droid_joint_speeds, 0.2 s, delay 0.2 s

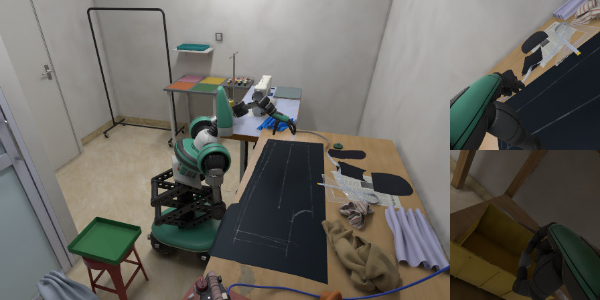R joints 24 16 11 97 8 -45 12, 618 -394 423, 22 -7 -97, 93 -29 23, 13, tips 17 26 107, 17 66 107, 6 44 68, -10 41 61, -21 40 54. L joints 143 3 -68 78 74 -85 47, 582 -161 980, 15 -9 -98, -85 50 -17, 96, tips 15 12 123, 21 -106 124, 4 -106 125, -13 -107 122, -28 -104 102. Torso joints 10. Base. Camera -69 -1518 1731, 18 84 -51, 98 -22 -1

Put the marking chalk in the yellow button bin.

[0.37, 0.06, -0.09, -0.39, 0.08, -0.12, -0.06, 1.00, 0.000, 0.000, 0.000, 0.000, 0.000, 0.000, 0.000, 0.003, -0.005, 0.000, 0.005, -0.005, 0.000, 0.005, -0.005, 0.00, 0.00, 0.00, 0.00, 0.00, 0.00, 0.00, 0.00, 0.000, 0.000, 0.000, 0.000, 0.000, 0.000, 0.000, 0.000, 0.000, 0.000, 0.000, 0.000, 0.000, 0.000, 0.000, 0.000, 0.000, 0.000, 0.00]
